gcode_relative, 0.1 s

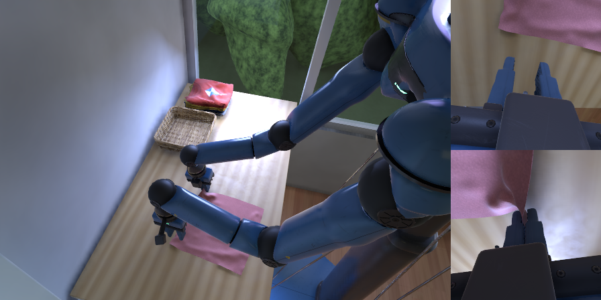R 523 -87 25, -17 -14 -98, 99 0 -17, 6. L 521 177 136, -8 0 -100, -100 1 8, 29. Base. Camera 264 551 1036, 18 -64 -75, -95 -31 3

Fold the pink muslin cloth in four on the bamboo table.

T1 G91 G1 X0.0 Y0.0 Z0.0 A0.0 B0.0 C0.0 S0.0
T2 G91 G1 X7.3 Y-4.4 Z-13.6 A0.0 B0.0 C-0.9 S30.5
